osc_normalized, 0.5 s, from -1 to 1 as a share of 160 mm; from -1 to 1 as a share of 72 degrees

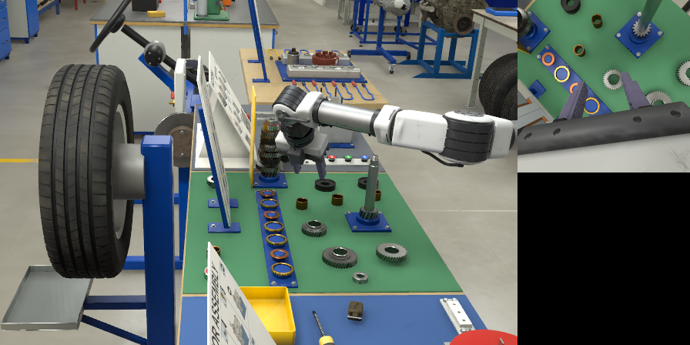R 782 -127 166, -29 -44 -85, -84 54 1, 54. Base. Camera 1024 1284 748, -8 -92 -38, -100 7 4

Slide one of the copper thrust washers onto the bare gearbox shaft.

[0.381, -0.328, -0.426, -0.099, 0.043, 0.198, 0.02, 0.000, 0.000, 0.000]
